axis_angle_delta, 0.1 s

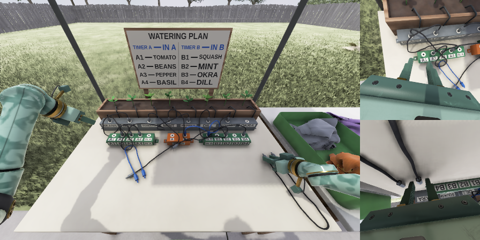R 467 -444 24, 70 11 -71, -18 98 -2, 28. L 559 418 196, 46 -16 -87, -34 -94 -1, 34. Base. Head 0 43. Camera 159 0 573, 73 0 -68, 0 -100 0

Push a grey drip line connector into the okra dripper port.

right position: 0.0 0.0 -0.5
left position: 0.0 0.0 0.0
base: 0.0 0.0 0.0
